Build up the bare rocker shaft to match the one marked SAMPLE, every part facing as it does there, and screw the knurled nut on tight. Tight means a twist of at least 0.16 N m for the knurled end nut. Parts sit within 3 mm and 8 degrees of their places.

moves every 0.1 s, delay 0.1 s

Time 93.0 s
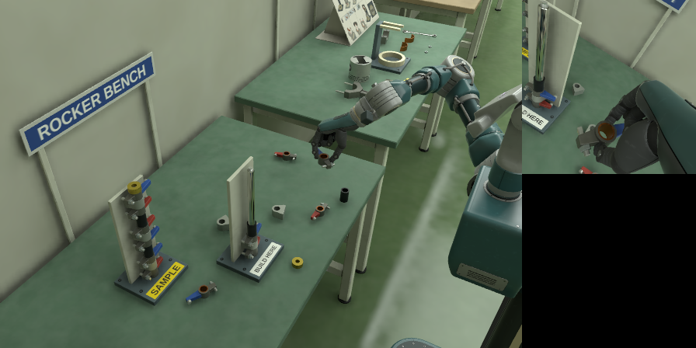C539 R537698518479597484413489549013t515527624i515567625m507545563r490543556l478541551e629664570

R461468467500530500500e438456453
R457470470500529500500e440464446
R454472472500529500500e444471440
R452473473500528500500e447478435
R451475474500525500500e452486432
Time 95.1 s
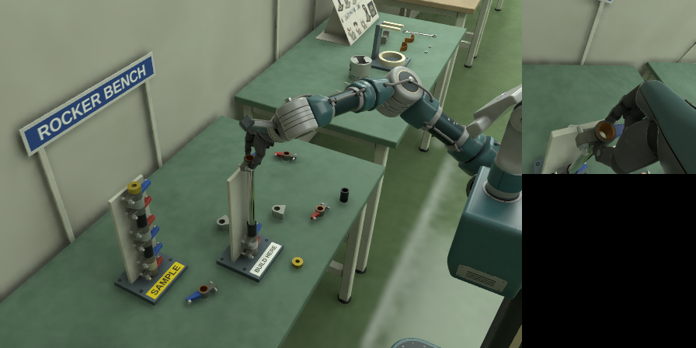C539 R492681494474596501468490594013t516527624i515567625m507545563r490543556l478541551e581649516

hold
hold
R501499499
hold
R501500499501500499500
R500502499502501499500
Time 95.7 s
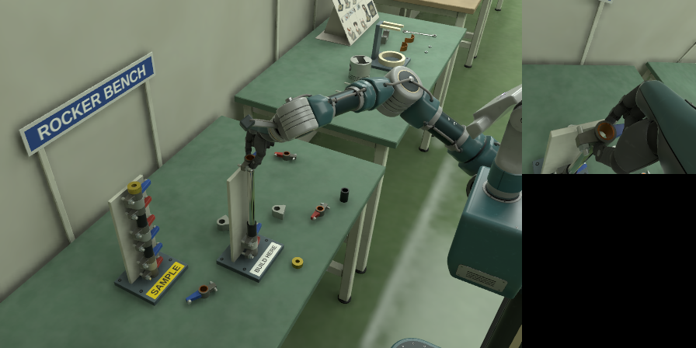C539 R492681494474597502468490594013t516527624i515567625m507545563r490543556l478541551e581649516

R500505498502501499500
R501508498502501499500t501516496i503484495e494509500
R501510499e494511504
R501511499
R501510499
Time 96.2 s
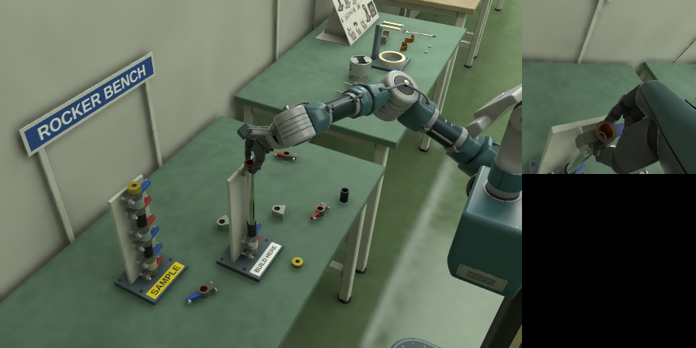C539 R492686494476597504469488594014t515527624i516566625m507545563r490543556l478541551e579652516

R501510499
R501511499499500503500
R502511500497499509500
R503510500495498514500
R504510500494498516500
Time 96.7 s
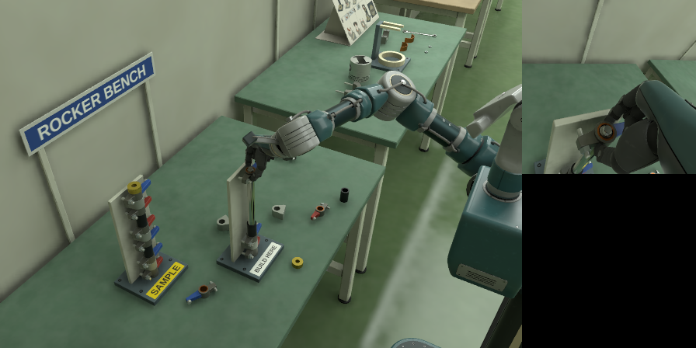C539 R492692494465594501469488594014t514527624i516566625m507545563r490543556l478541551e580655523

R504510500494498516500
R503511500494499515500e509506522
R503512500496499512500
R502514499499499504500
R500520499500500499500
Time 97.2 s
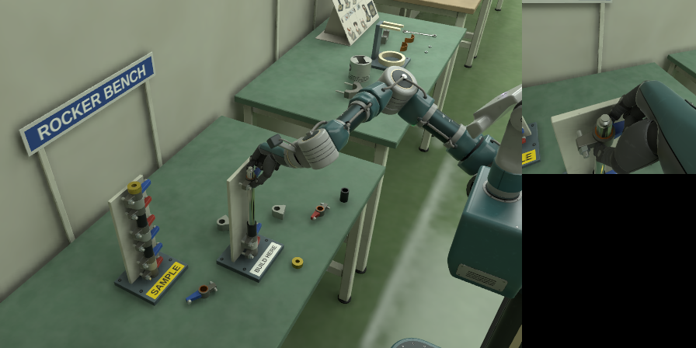C539 R492698494445583493469488594014t515527624i516566625m507545563r490543556l478541551e584658533

R500528498
R500535499
R500541499t503517495e492518501
R501542499e492518500
R501539499e493518500
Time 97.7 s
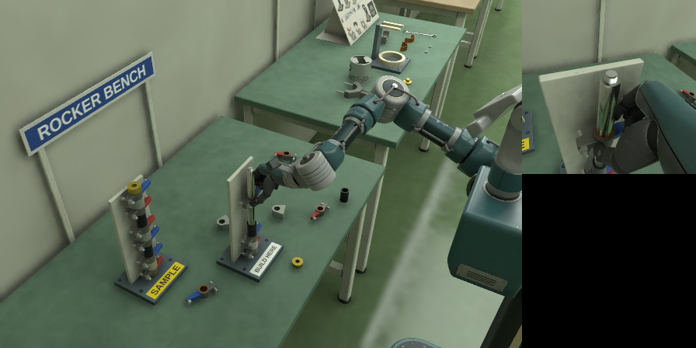C539 R492717494447584493469488594014t515527624i516566625m507545563r490543556l478541551e580667534

R500534499500499500500
R500528499500496500500
R500521500500494500500
R501515500500495500500
R501509499500497500500
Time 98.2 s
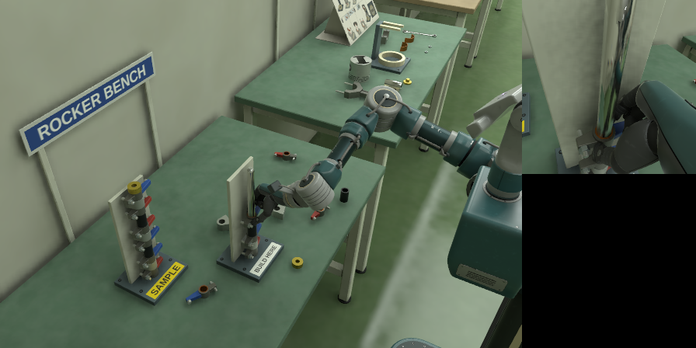C539 R492731494447584489463488592014t515527624i516566625m507545563r490543556l478541551e579674536

hold
hold
R500500499
hold
Rt501509498i501491498
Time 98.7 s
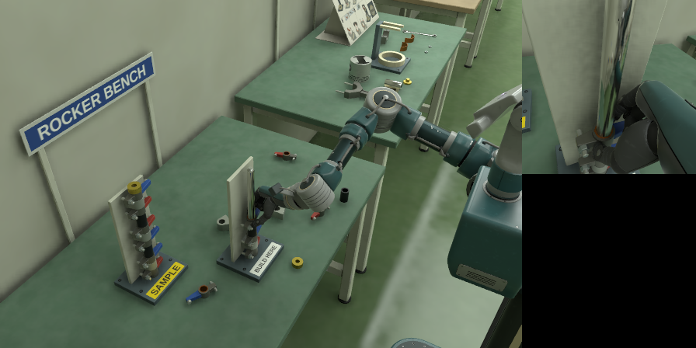C539 R492732494448584489462489592015t516526624i516568625m507545563r490543556l478541551e579675537

Rt500501500i500499500
Rt500499500i500501500
Rt500499500i500502500
Rt500498500i500502500
Rt500498500i500503500
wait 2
Ri500503500
hold
R501496500i500504500
R503487500e504491502
R509479502e508486506
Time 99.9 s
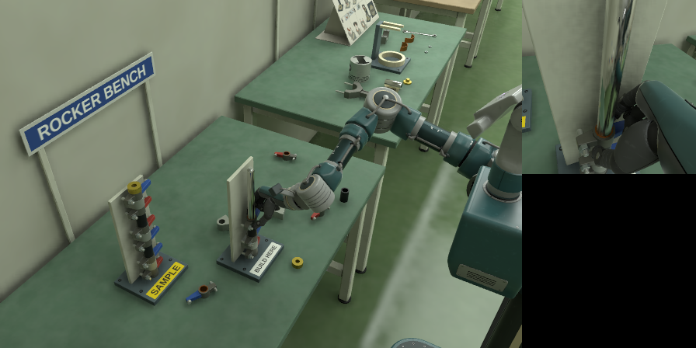C539 R493731494448584489462489592019t516523624i516570625m507545563r490543556l478541551e580673537

R519476505501499500500i501503501e514484513
R528479504t500494500i500505500m500499503r500498502l500499501e516485515
R533482497500499500500t500493500m500499506r500499504l500499503e514486512
R533490489500494498500i499503500r500498507l501498506e513489511
R529499486500484496500m499500506e516495516
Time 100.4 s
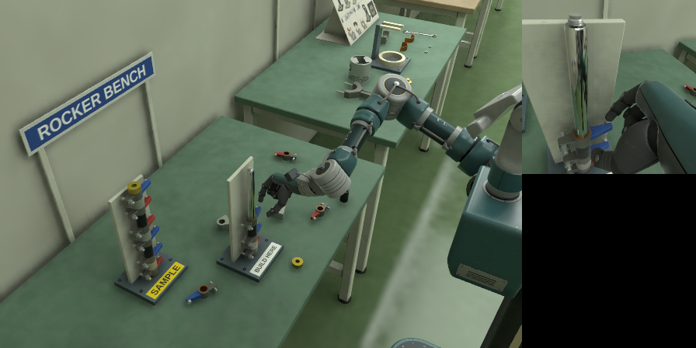C539 R505721495448584488460488591027t515518624i516576625m507544567r490542559l478540553e587666543

R522507491501476494500m499500506r500500504
R514510501501473493500r500500502l500500503
R507512510502471493500r500500502l500500502
R502512515503470494500l500500502e529508528
R499511517503471494500r500500502
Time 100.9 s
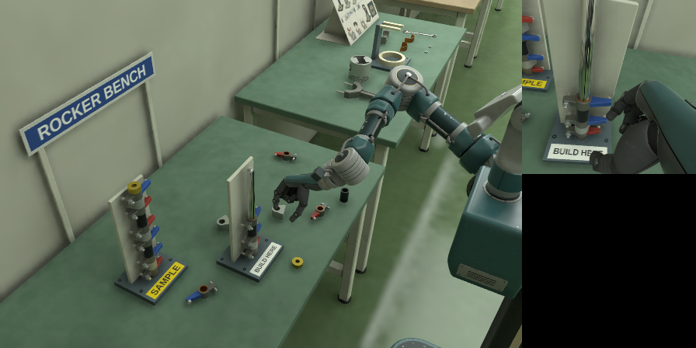C539 R514725494467590471424493564029t515517624i515577625m506544574r490541564l479539559e600669557

R497509517503471495500r500499501
R496509518504471495500
R496508519505471496500
R496507518506471497500
R496507517506470498500
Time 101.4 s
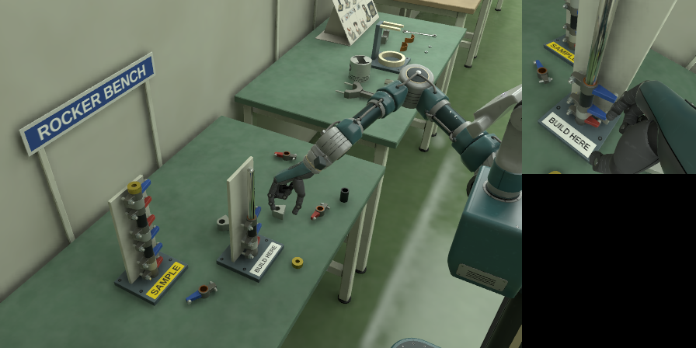C539 R513731504493594468402499517029t515517624i515577625m506544574r490540566l479539559e607673564

R496508516506470498500m500500501
R497508516507471499500e493521501
R498509516507471499500e492519499
R498508516507470500500
R498508515507470501500
